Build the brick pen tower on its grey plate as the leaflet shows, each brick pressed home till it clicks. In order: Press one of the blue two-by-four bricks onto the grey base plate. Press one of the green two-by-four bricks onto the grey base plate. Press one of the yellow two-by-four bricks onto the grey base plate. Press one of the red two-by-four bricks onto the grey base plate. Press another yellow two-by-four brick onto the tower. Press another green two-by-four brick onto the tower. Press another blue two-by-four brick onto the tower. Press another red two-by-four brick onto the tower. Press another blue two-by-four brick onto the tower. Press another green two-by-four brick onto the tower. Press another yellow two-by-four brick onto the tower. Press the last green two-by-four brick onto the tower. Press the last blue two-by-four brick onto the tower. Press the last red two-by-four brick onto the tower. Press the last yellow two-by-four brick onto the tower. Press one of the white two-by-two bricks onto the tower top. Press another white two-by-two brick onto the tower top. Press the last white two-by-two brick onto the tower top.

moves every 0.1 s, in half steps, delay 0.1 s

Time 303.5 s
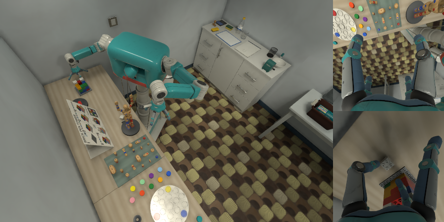C558 R304813543500600500567500425052t500467623i593500611m500532623r403500608e365752582 L504701371500600500408500540126t500573623i573500623m500427623r427500623e560680401

R499500502500500500500
R500498500
hold
hold
hold
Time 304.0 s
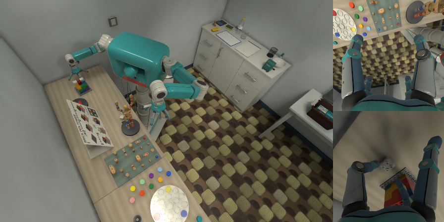C558 R303814543500600500566500425052t500467623i593500611m500532623r404500608e365753581 L504701371500600500408500540126t500573623i573500623m500427623r427500623e560680401

R498522499t500504500i503500497m500496500
R495546497
R496548498t500504500
R500538500t500504500m500496500
R500522500t500504500m500496500
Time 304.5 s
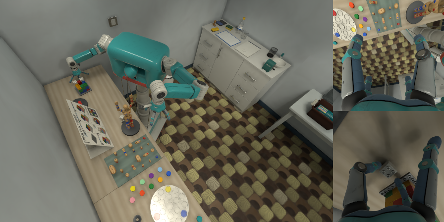C558 R303823543500600500566500425045t500471623i593500612m500529623r404500608e365755579 L504701371500600500408500540126t500573623i573500623m500427623r427500623e560680401

R500508500t500504500
Rt500504500m500496500
Rt500504500m500496500
R502498501t500504500
Rt500504500m500496500
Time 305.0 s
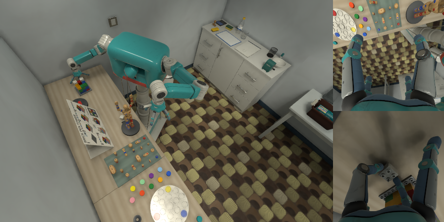C558 R303825543500600500566500425033t500477623i593500612m500524623r404500608e365756578 L504701371500600500408500540126t500573623i573500623m500427623r427500623e560680401

Rt500504500m500496500
R499498502t500504500
R499494502t500505498m500492497
R500468500t500515492i501500499m500478488r503500502
R502438501t500523485i498500501m500467477r505500504e499484515
R504412497t500524485i496500503m500466476r505500504e497476521
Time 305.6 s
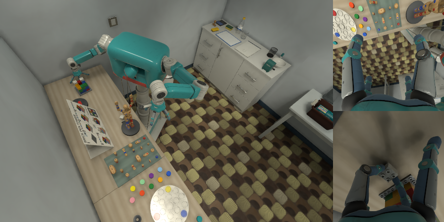C558 R303822543500600500566500425027t500481623i592500612m500521623r404500609e365755579 L504701371500600500408500540126t500573623i573500623m500427623r427500623e560680401

R508394488t500524485i496500503m500466476r505500504e490470522
R519394474501500498500i497500502m500466477r505500504e488474516
R534406456r505500504e485480508
R549428437r506500504e478470509
R563454423500502500500e468460507
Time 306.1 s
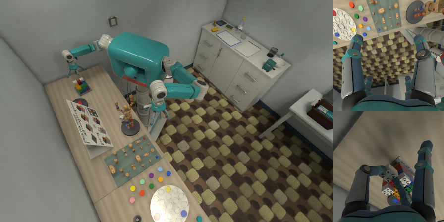C558 R307797537500600500566500425025t500482622i584500618m500520622r412500615e363749583 L504701371500600500408500540126t500573623i573500623m500427623r427500623e560680401

R571484419501502498500i502500499r506500504e473484492
R570506422501502498500r506500503e477504478
R555520440e480502482
R536526462e488504488
R517518483r504500502
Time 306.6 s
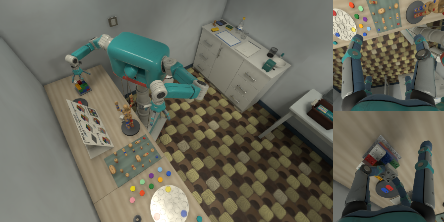C558 R324793517500600502565501424025t500482622i584500618m500520622r420500620e355744581 L504701371500600500408500540126t500573623i573500623m500427623r427500623e560679401

R506506496
hold
hold
hold
hold
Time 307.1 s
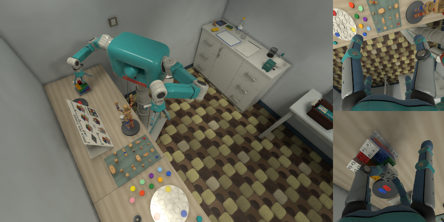C558 R326796514500600501565501424025t500482622i585500618m500520622r424500622e355745580 L504701371500600500408500540126t500573623i573500623m500427623r427500623e560680401

hold
R501518503
R503534504
R504530502
R502518501
